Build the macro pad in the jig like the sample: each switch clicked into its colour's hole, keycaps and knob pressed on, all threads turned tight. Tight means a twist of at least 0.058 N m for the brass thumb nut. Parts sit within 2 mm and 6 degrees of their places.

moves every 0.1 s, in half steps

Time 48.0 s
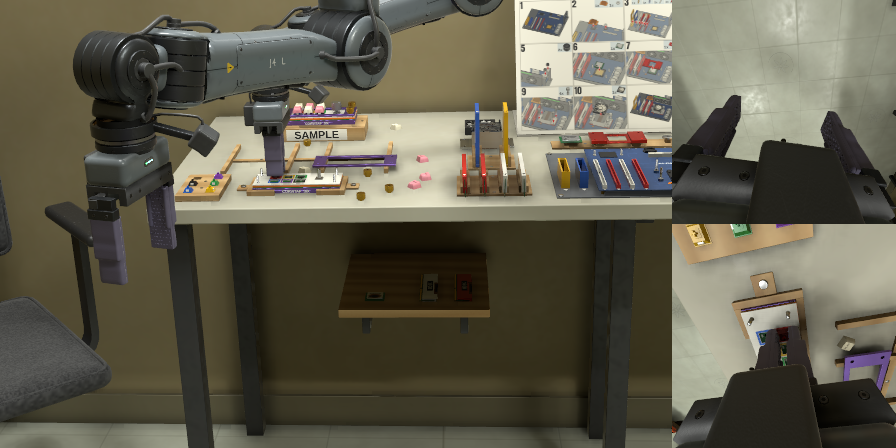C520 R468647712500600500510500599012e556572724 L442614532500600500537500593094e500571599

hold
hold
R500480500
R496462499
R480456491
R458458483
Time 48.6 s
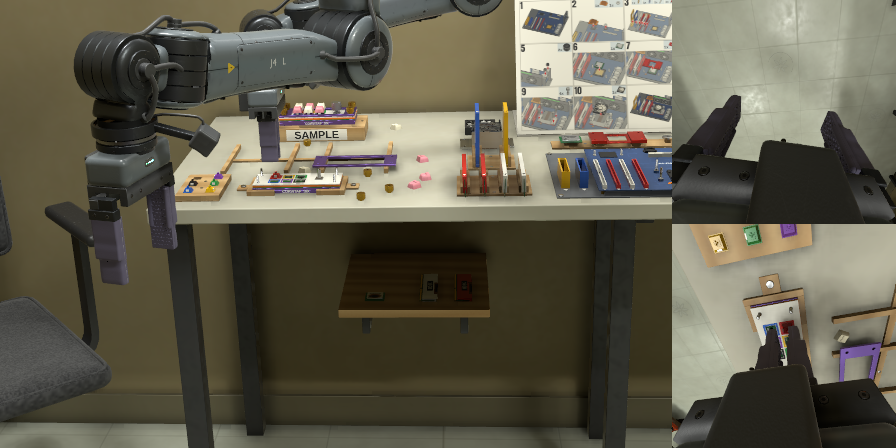C520 R465639711500600500510500599012e555572723 L442614532500600500537500593094e500571599

R439472477
R428488473
R430498472
R439500477
R447502479
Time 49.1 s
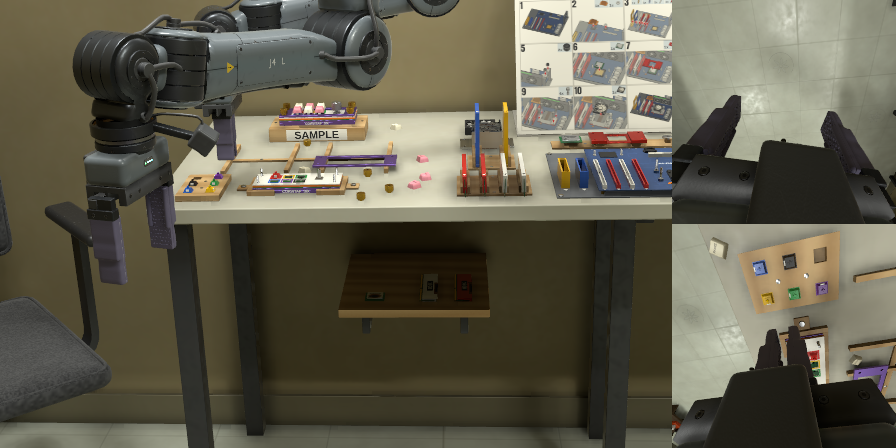C520 R447637704500600500510500599012e537571720 L442614532500600500537500593094e500571599

R456504482
R467508488
R478510492
R489506496
hold
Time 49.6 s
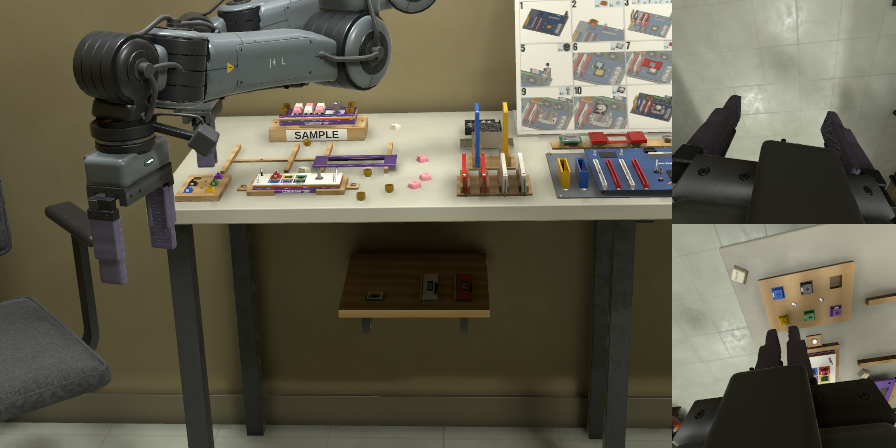C520 R440639701500600500510500599012e528568718 L442614532500600500537500593094e501571599

hold
R500514500
R498528500
R498528498
R500524500
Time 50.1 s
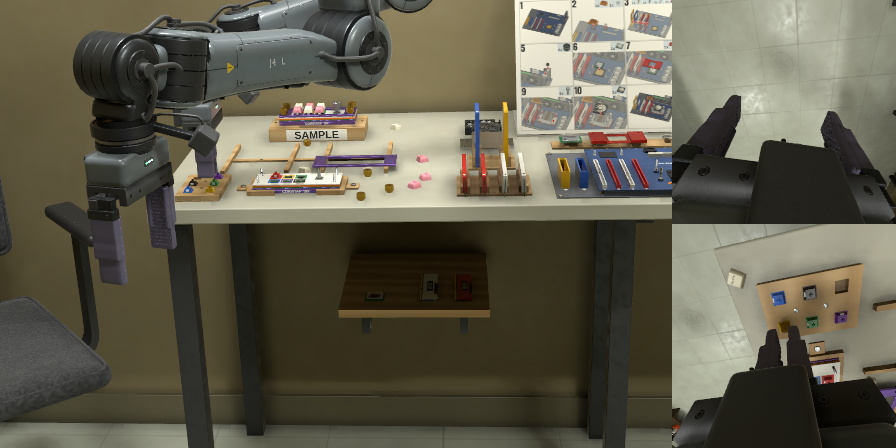C520 R440644701500600500510500599012e527568718 L442614532500600500537500593094e500571599

R500522500
R500522500
R500518500
R500514500
hold
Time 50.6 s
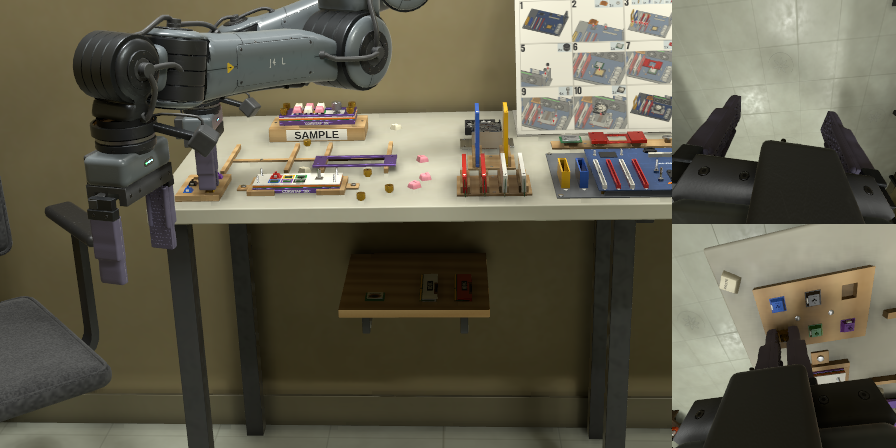C520 R440649701500600500510500599012e525568718 L442614532500600500537500593094e500571599

hold
R500500500
hold
R500500500500500500488
R500500500
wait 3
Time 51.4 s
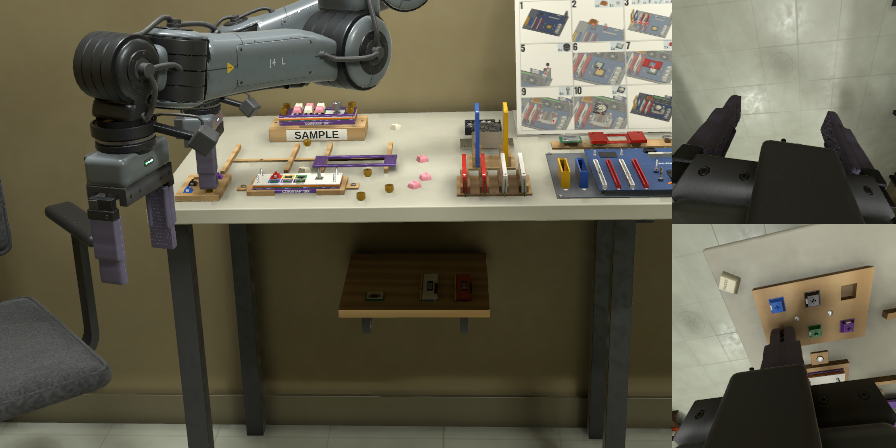C520 R440649701500600500510500599003e525568718 L442614532500600500537500593094e500571599

hold
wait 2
R500498500
R500492500
R500486500
R502482500500504500500
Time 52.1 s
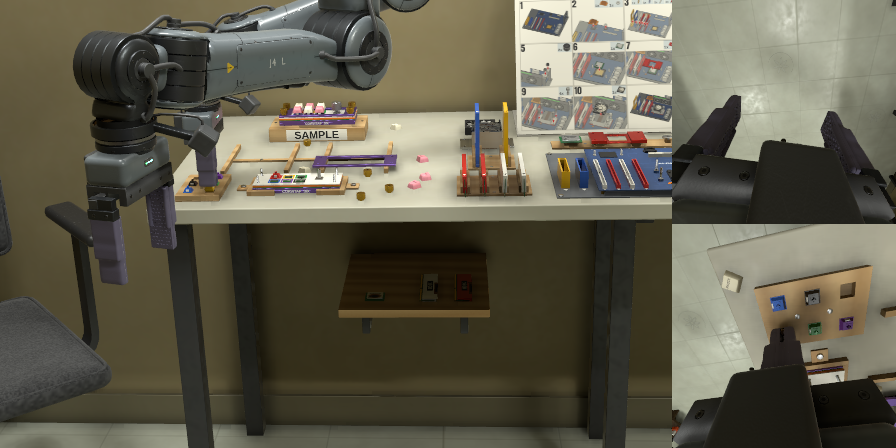C520 R440647701500600500510500599003e526568718 L442614532500600500537500593094e500571599

R509468502500520500500
R520456507500538500500
R541466515500562500500
R562486519502582498500
R569498520502590498500
